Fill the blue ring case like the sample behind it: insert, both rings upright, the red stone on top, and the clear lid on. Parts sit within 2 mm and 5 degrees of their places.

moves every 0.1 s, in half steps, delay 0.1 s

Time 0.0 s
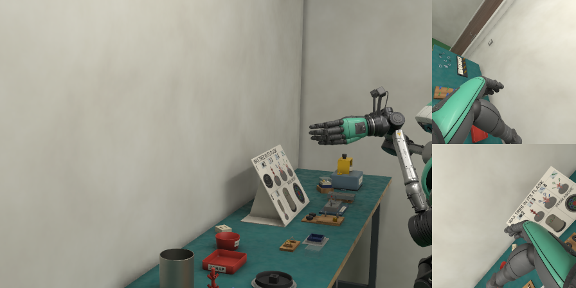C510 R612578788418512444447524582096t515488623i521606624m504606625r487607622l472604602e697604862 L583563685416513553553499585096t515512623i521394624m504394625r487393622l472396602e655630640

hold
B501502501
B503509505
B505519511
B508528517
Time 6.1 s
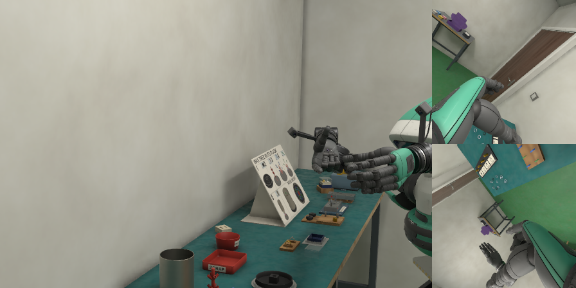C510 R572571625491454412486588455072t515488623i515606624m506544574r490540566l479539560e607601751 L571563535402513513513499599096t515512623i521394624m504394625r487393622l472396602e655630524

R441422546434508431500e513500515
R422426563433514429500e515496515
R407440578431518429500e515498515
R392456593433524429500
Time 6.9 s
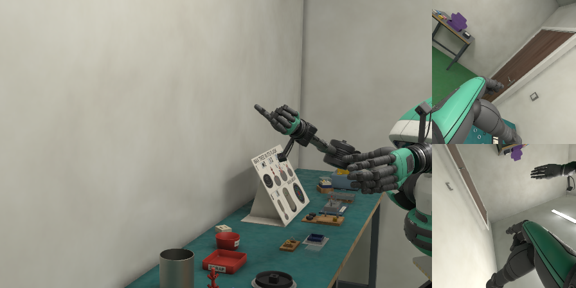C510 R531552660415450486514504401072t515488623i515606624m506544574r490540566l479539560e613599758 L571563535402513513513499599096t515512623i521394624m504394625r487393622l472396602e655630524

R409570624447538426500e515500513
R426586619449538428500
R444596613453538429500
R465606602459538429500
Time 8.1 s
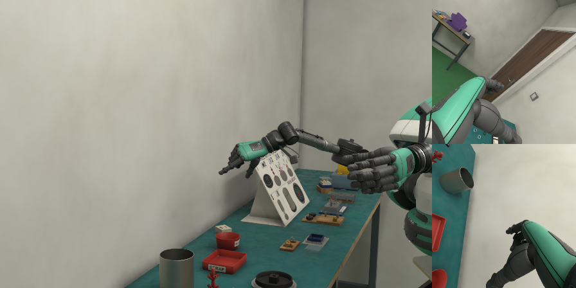C510 R520613716457583535420483443072t515488623i515606624m506544574r490540566l479539560e623599765 L571564535402513513513499599096t515512623i521394624m504394625r487393622l472396602e655630524

R535540516486510467500
R531532510490508473500
R526524508491506477500
R520516505495504484500
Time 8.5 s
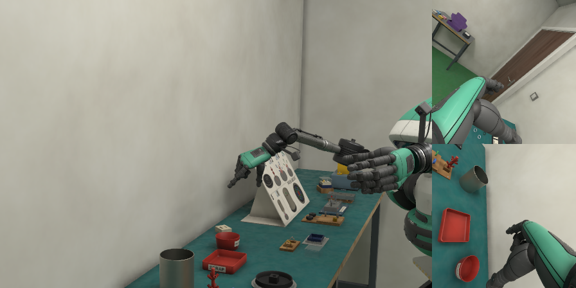C510 R527620718475592530414494449072t515488623i515606624m506544574r490540566l479539560e624599766 L571563536402513513513499599096t515512623i521394624m504394625r487393622l472396602e655630524

R512508503497502490500
hold
hold
hold
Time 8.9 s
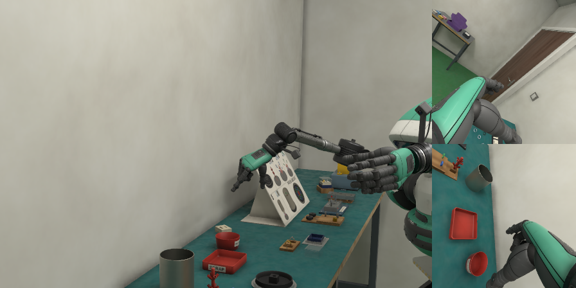C510 R529622718482594529413498450072t515488623i515606624m506544574r490540566l479539560e624599766 L571563535402513513513499599096t515512623i521394624m504394625r487393622l472396602e655630524

hold
R493510520t500502501i500498501
R487522543t500507502i500493502
R479536567t500512501i500488501
R475544580t500513500i500489500
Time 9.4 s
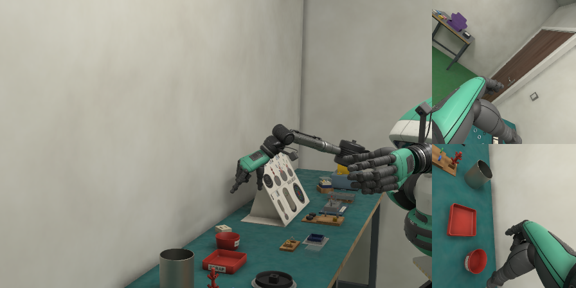C510 R528624724482594529413498450065t515492624i515599626m506544574r490540566l479539560e625600767 L571564535402513513513499599096t515512623i521394624m504394625r487393622l472396602e655630524

R472550588500502502500t500509500i500492498e521512513
R472550590i499491489
R472548592i499495493
R472550590t500500497i500497492
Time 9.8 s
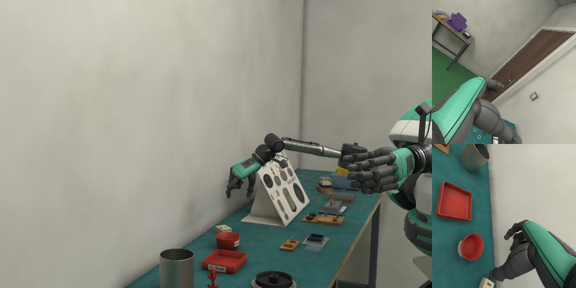C510 R522635742481594529413498451045t515504626i515584620m506544574r490540566l479539560e628603769 L571563535402513513513499599096t515512623i521394624m504394625r487393622l472396602e655630524

R472550592t500505492i500497493
R472550592502500500500t500508488
R472550592t499503493
R472550588t500503492
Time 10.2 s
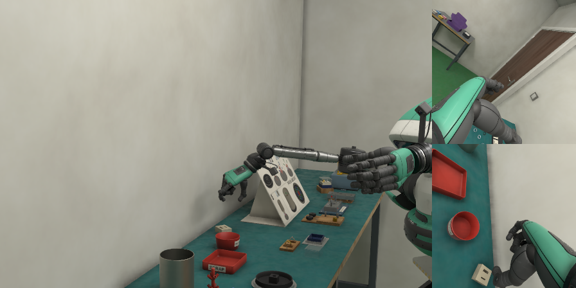C510 R516645761482594529413498451037t515511616i515581611m506544574r490540566l479539560e628607769 L571563536402513513513499599096t515512623i521394624m504394625r487393622l472396602e655630524

R472548584t500506500i501494499m500500499r500500499l500500499
R475542578t500501498i500500501m501500500r499500500
R482534563t500500498i500502501m500499500
R487524545i500503500m500500501
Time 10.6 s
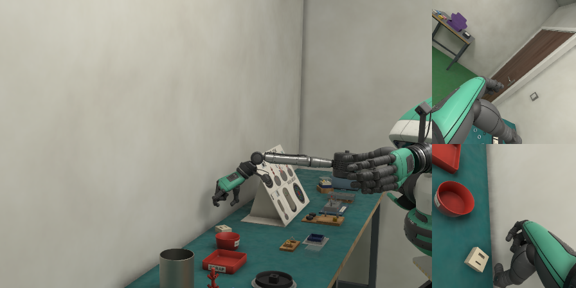C510 R510655778482594529413498450033t515514613i515579611m506544574r490540566l479539559e622610766 L571563536402513513513499599096t515512623i521394624m504394625r487393622l472396602e655630524

R492512524e487498489
R497502508r501500500
hold
R502500500m500500499
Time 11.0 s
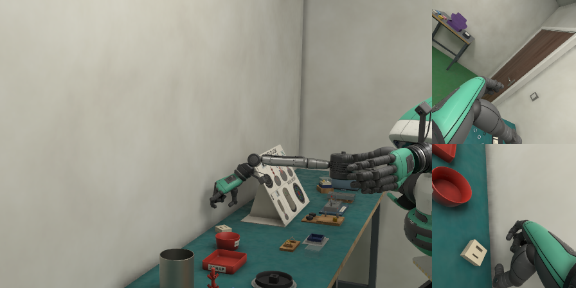C510 R509657782481594529413498450034t515513611i515581611m506544575r490540566l479539559e619611763 L571563535402513513513499599096t515512623i521394624m504394625r487393622l472396602e655630524

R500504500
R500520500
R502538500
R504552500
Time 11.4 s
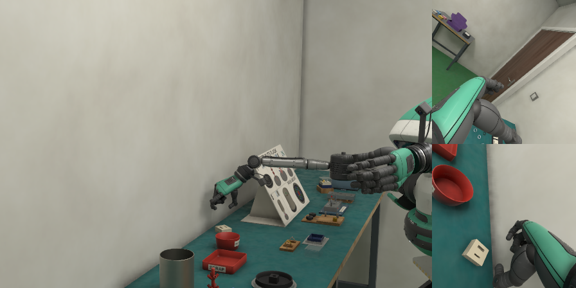C510 R509661782481594529413498450034t515513610i515581611m506544574r491540566l479539559e619612763 L571564535402513513513499599096t515512623i521394624m504394625r487393622l472396602e655630524

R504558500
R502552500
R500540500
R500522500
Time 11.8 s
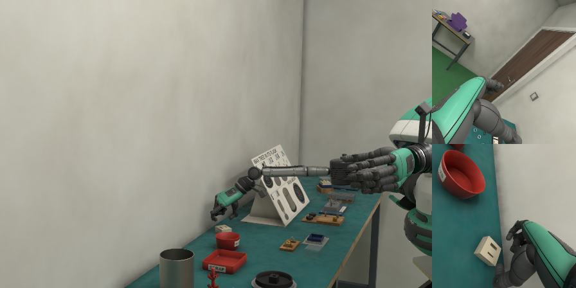C510 R510671782482594529413498450034t515513610i515581611m506544574r491540566l479539559e619616763 L571563536402513513513499599096t515512623i521394624m504394625r487393622l472396602e655630524

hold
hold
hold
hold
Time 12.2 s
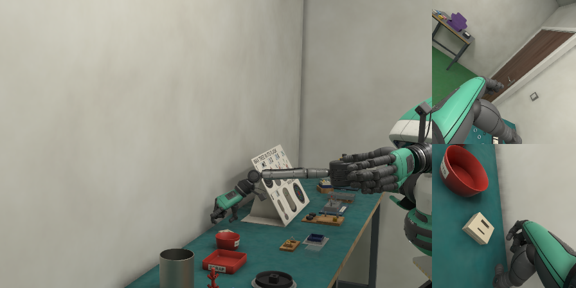C510 R510673782481594529413498450034t515513610i515581611m506544574r491540566l479539559e619617763 L571563535402513513513499599096t515512623i521394624m504394625r487393622l472396602e655630524

R503498482
R509498462500498500500
R512498447500496500500
R512498443
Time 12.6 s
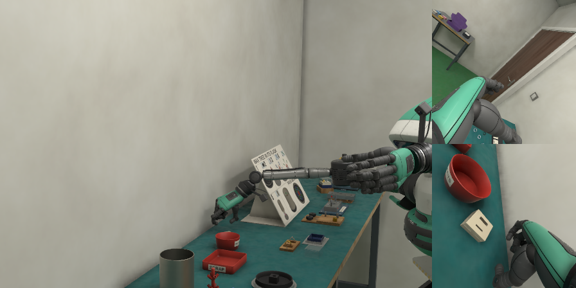C510 R511673777481594529414498450034t515513610i515581611m506544574r491540566l479539559e620616764 L570563536402513513513499599096t515512623i521394624m504394625r487393622l472396602e655630524

R509500449500498500500
R509500460500498500500e511490509
R505500480
R503498492498498500500
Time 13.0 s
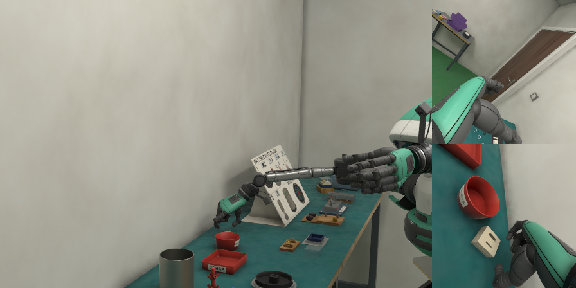C510 R513673768481594529414498448034t515513610i515581611m506544574r491540566l479539559e624615767 L571564535402513513513499599096t515512623i521394624m504394625r487393622l472396602e655630524

hold
hold
R501500488500502500500
R504500476500504500500
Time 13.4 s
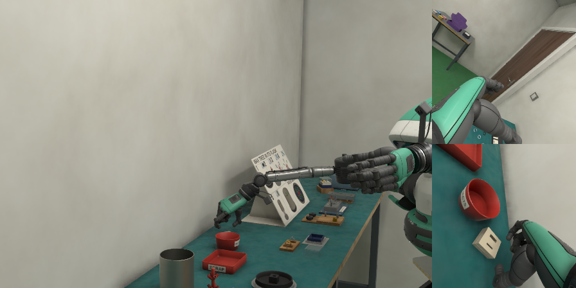C510 R513673767481594528415498448034t515513610i515581611m506544574r491540566l479539559e624615767 L571563536402513513513499599096t515512623i521394624m504394625r487393622l472396602e655630524

R504498472500506500500
R505498478
R503500488
hold
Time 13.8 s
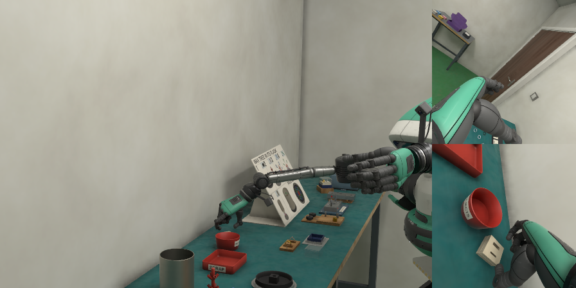C510 R514673762481594529413498451034t515513610i515581611m506544574r491540566l479539559e625614767 L571563535402513513513499599096t515512623i521394624m504394625r487393622l472396602e655630524

hold
R500512500500502500500
R500524500
R500528500
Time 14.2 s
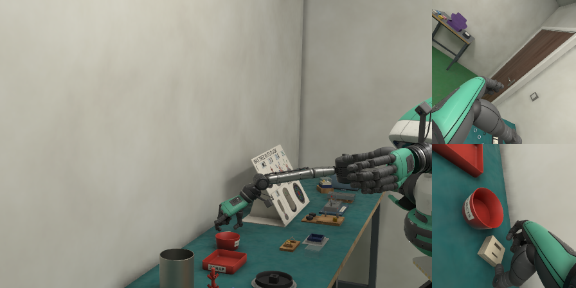C510 R514674762482594529413498451034t515513610i515581611m506544574r491540566l479539559e625614767 L571563535402513513513499599096t515512623i521394624m504394625r487393622l472396602e655630524

R500522502
R500520500
R500520500
hold
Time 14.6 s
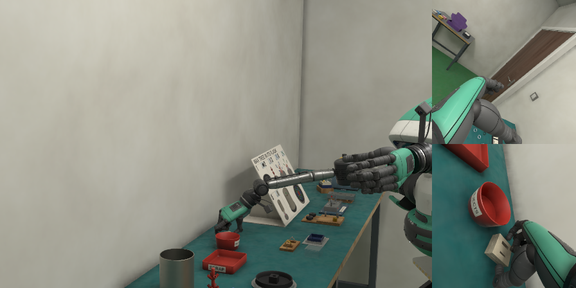C510 R513679762482594529413498451034t515513610i515581611m506544574r491540566l479539559e624616767 L571563536402513513513499599096t515512623i521394624m504394625r487393622l472396602e655630524

hold
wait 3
Rt501505496i501495497
hold
hold
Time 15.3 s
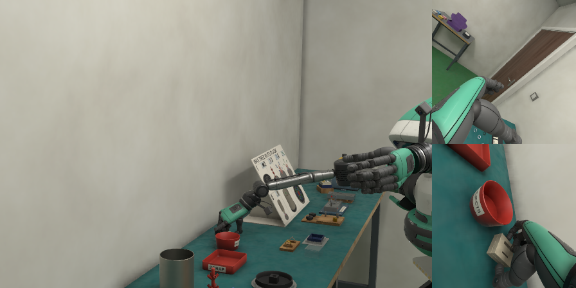C510 R513680762482594529413498451032t516514610i516579610m506544574r491540566l479539559e624616767 L571563536402513513513499599096t515512623i521394624m504394625r487393622l472396602e655630524

Rt500504499i500497499
Rt500505500i500495500
Rt500502500i500499500
Rt500502499i500497499r500500499
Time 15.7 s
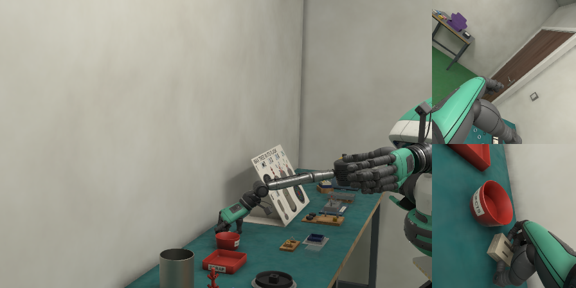C510 R513680762482594529413498451025t516519607i516575608m506544574r491540566l479539559e624616767 L571563536402513513513499599096t515512623i521394624m504394625r487393622l472396602e655630524

Rt501505498i501494497m500500497r500500497l500500498
Rt501507498i502492497
Ri501493498m500500497r500500497l501500497
Rt500508498i501492498m500500497r500500497
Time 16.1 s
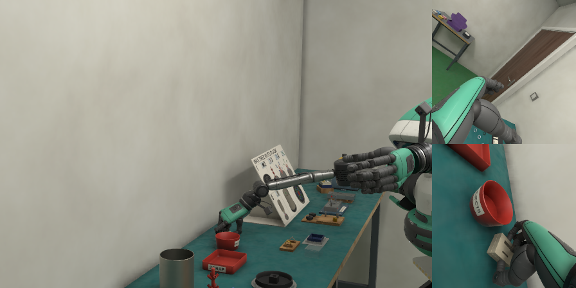C510 R513680762482594529413498451024t517519606i517574607m506544572r491540564l479539558e624616767 L571563536402513513513499599096t515512623i521394624m504394625r487393622l472396602e655630524

Rm500500497l501501498
Rm500500497r500500497l500500498
Rm500500497l500500498
Rm500500497r499500497l500500498
R500486500
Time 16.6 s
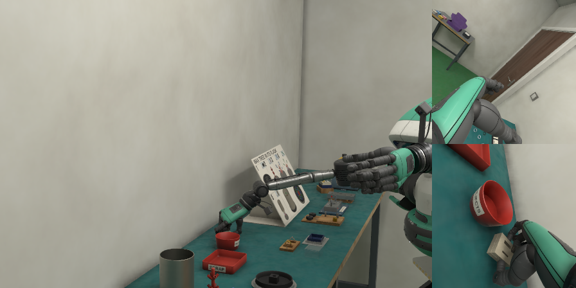C510 R513680762482594529413498451024t516520606i517574607m506544567r491540560l479539554e624616767 L571563535402513513513499599096t515512623i521394624m504394625r487393622l472396602e655630524

R502460500m500500497r500501498l500501498
R502428500
R502402500e510468507
R502390500m500501499r499501499l500501499e506464504
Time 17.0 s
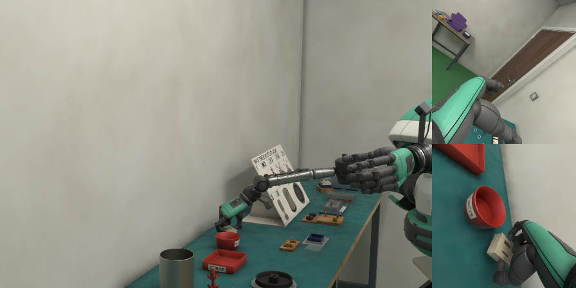C510 R513673762481594529413498451024t516520606i517574607m506544564r490540557l479540552e625615767 L570563536402513513513499599096t515512623i521394624m504394625r487393622l472396602e655630524

R500382498
R502388494
R505394488r500502500
R514416471500504500500
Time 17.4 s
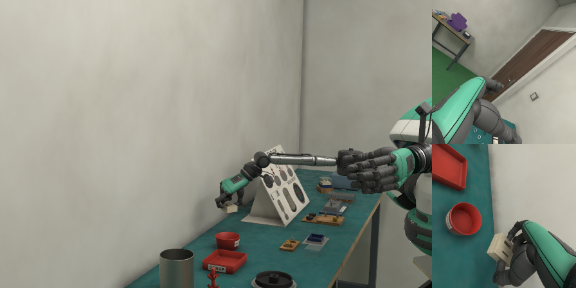C510 R514650762481594529413498451025t516520606i517574607m506545563r490541556l478541551e626608768 L571564535402513513513499599096t515512623i521394624m504394625r487393622l472396602e655630525

R524442443500512500500
R534470418500520500500
R539488400500524500500e510488505
R543498393500524498500
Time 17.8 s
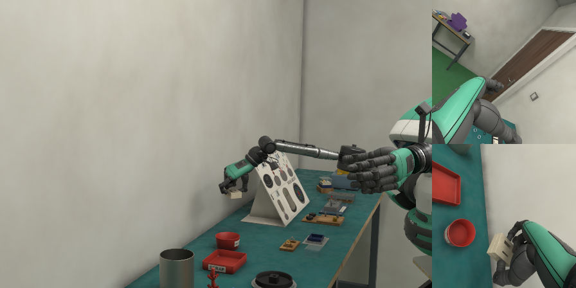C510 R518637752483594531409497458025t516520606i517574607m506545563r490543556l478541551e628605769 L571563536402513513513499599096t515512623i521394624m504394625r487393622l472396602e655630525

R543500391498524498500
R543500391498524498500
R543502391498526500500
R541506397498524500500
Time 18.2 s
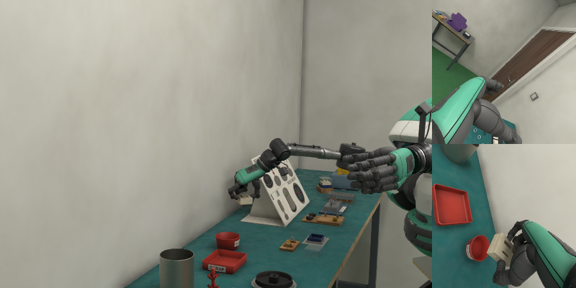C510 R527636730489594533403498474025t516520606i517574607m506545563r490543556l478541551e626603768 L571563535402513513513499599096t515512623i521394624m504394625r487393622l472396602e655630524

R536514408500520498500e460488471
R524526435500514498500e468494476
R512538469e485504489
R505540492e496510498
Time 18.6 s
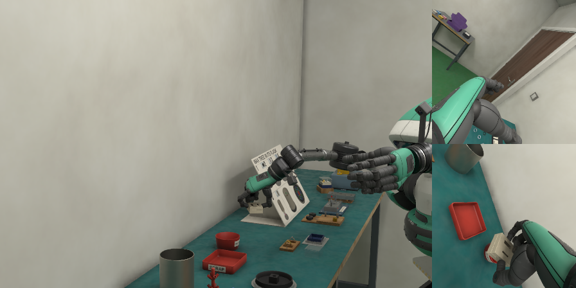C510 R535639712494594535401497489025t516520606i517574607m506545563r490543556l478541551e618601762 L571563535402513513513499599096t515512623i521394624m504394625r487393622l472396602e655630524

hold
hold
R500500500
hold
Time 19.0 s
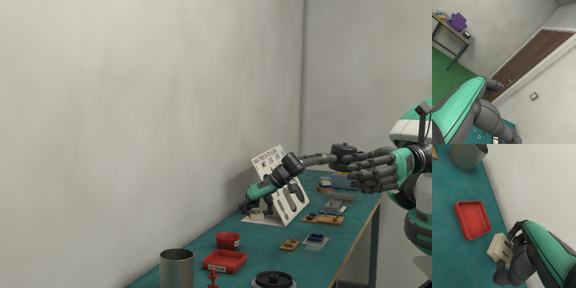C510 R536644711494594534401498489025t516520606i517574607m506545563r490543556l478541551e618602762 L571563536402513513513499599096t515512623i521394624m504394625r487393622l472396602e655630525

hold
hold
B498500492
B495499479
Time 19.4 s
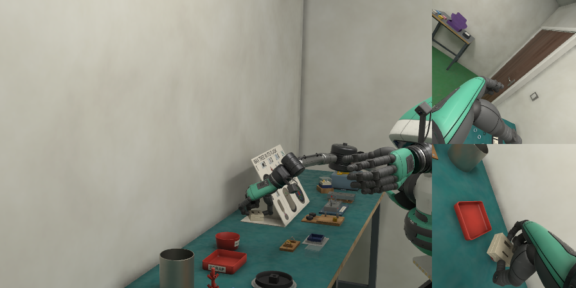C510 R536644711494594534401498489025t516520606i517574607m506545563r490543556l478541551e618603762 L570563536402513513513499599096t515512623i521394624m504394625r487393622l472396602e655630525

B492498464
B489497451
B486496439
B484496430
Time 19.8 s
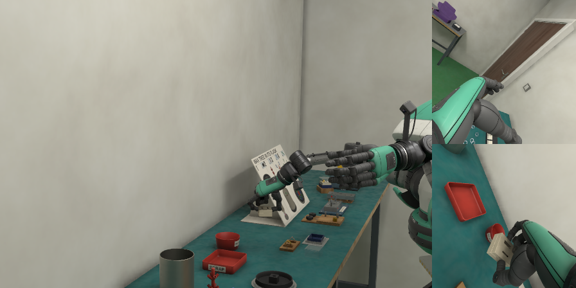C510 R547644727498594535400498501025t516520606i517574607m506545563r490543556l478541551e631602768 L562564549404513524524499597096t515512623i521394624m504394625r487393622l472396602e646630528

B483496425
B483496424
B484496426
B485496431
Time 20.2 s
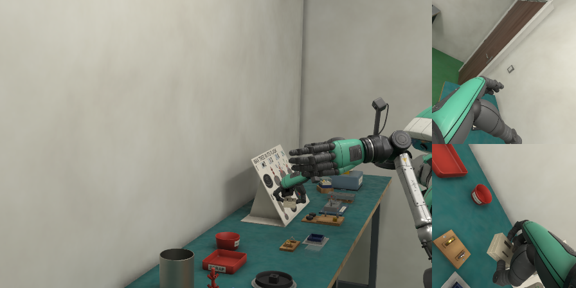C510 R573644755506594534402498522025t516520606i517574607m506545563r490543556l478541551e664603777 L550563578411513544544499590096t515512623i521394624m504394625r487393622l472396602e629630539

B486497439
B489497451
B492498465
B496499480
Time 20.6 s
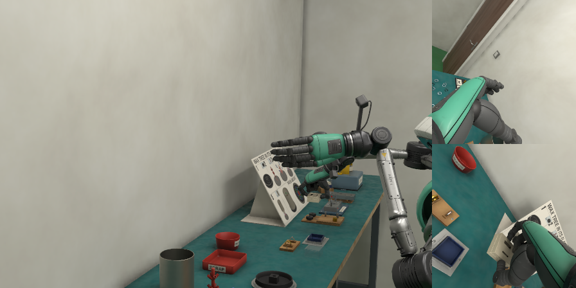C510 R598644772511594533407498537025t516520606i517574607m506545563r490543556l478541551e692603778 L546563601420513558558499581096t515512623i521394624m504394625r487393622l472396602e615630550

hold
hold
hold
R502498500500502500500
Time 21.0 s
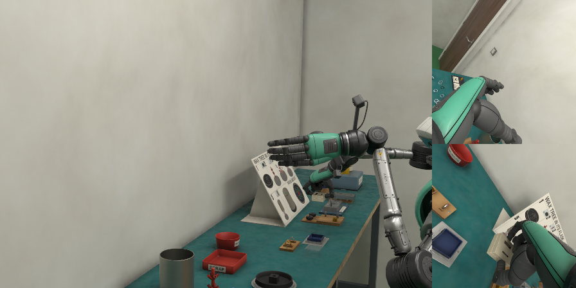C510 R600644773512594533408498539025t516520606i517574607m506545563r490543556l478541551e698603778 L545564604421513560560499580096t515512623i521394624m504394625r487393622l472396602e613630553

hold
hold
hold
hold
R497516488
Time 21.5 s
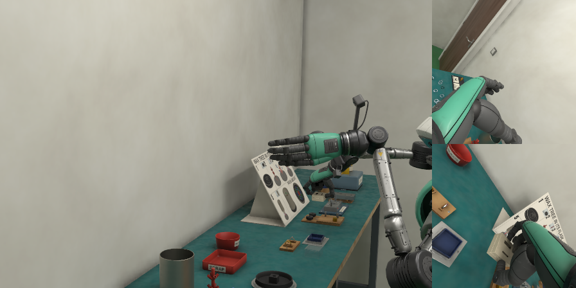C510 R601644774512594533408498540025t516520606i517574607m506545563r490543556l478541551e698602778 L545563604421513560560499580096t515512623i521394624m504394625r487393622l472396602e613630553

R492536473498500500500
R487556459
R485568453496500500500
R485570451
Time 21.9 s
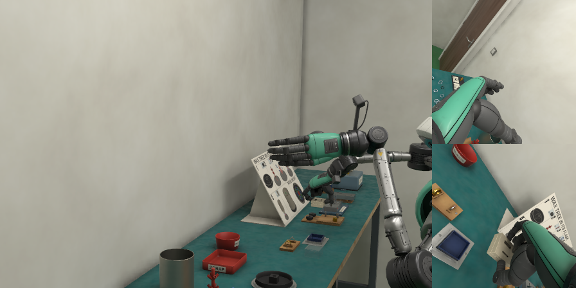C510 R599651769512594532408498540025t516520606i517574607m506545563r490543556l478541551e695604778 L545563604421513560560499580096t515512623i521394624m504394625r487393622l472396602e613630553

R485566453
R490554467498500502500e476514494
R495542482
R498522494
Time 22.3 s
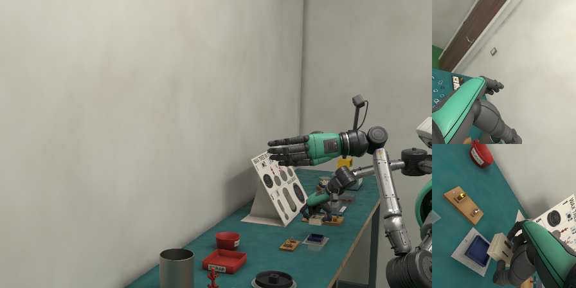C510 R596664760512595530409499540025t516520606i517574607m506545563r490543556l478541551e688609776 L545564604421513560560499580096t515512623i521394624m504394625r487393622l472396602e613630553

hold
hold
hold
R502518500
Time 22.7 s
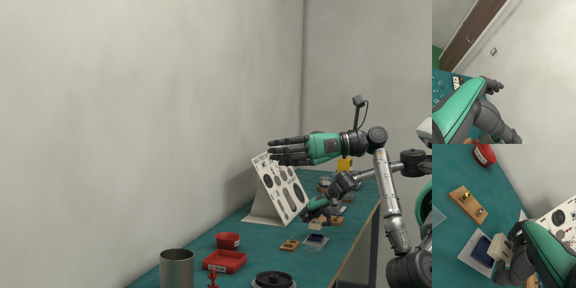C510 R596667759512595530409499540025t516520606i517574607m506545563r490543556l478541551e688610776 L545563604421513560560499580096t515512623i521394624m504394625r487393622l472396602e613630553

R502536500500500498500
R502540498
R500528498
R500516498
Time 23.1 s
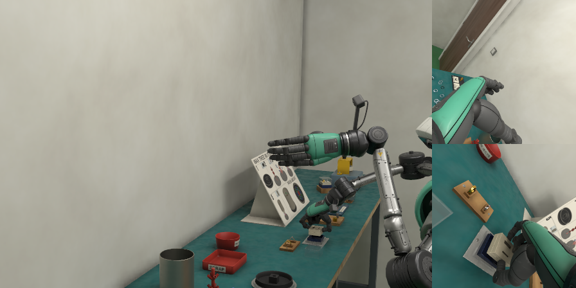C510 R597673759513595530409499541025t516520606i517574607m506545563r490543556l478541551e687612776 L545564604421513560560499580096t515512623i521394624m504394625r487393622l472396602e613630553

hold
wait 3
R500502500i501493499r500500499
R500504500
R502506500
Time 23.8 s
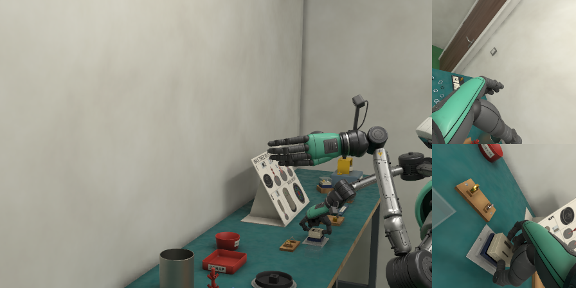C510 R596675759512595530409499540025t516520606i517574607m506545563r490543556l478541551e687613776 L545563604421513560560499580096t515512623i521394624m504394625r487393622l472396602e613630553

R502506500
hold
hold
hold
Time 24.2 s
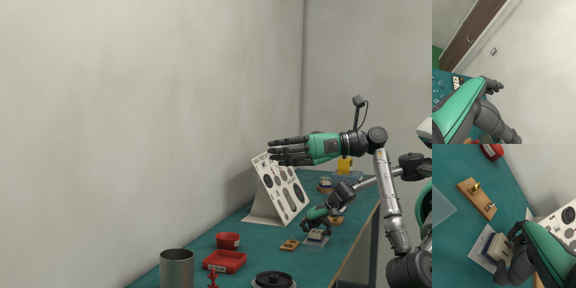C510 R597676759512595530409499540025t516520606i517574608m506545563r490543556l478541551e687613776 L545563604421513560560499580096t515512623i521394624m504394625r487393622l472396602e613630553

Rt500504499i500496499
Rt501500500i500499500
Rt499499500i500501500
R500498500t498498500i500502500
Rt498498501i500502500
Rt500497502i500502500
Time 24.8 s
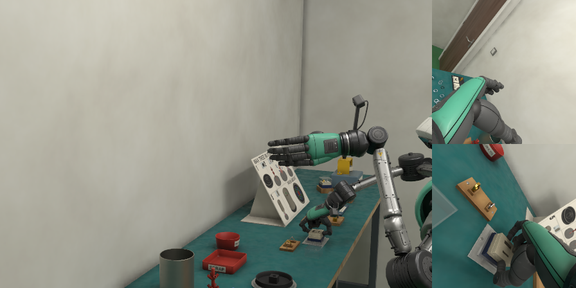C510 R597676759513595530409499540027t515518606i516576608m506545563r490543556l478541551e687613776 L545563604421513560560499580096t515512623i521394624m504394625r487393622l472396602e613630553

R500500500t500495504i499504503m500499504r500500503l500500502
Rt501496502m500499506r500499504l500499503
Rm500500506r500498507l501498506
Rm500500506
Rm500500505r500501503l500500503
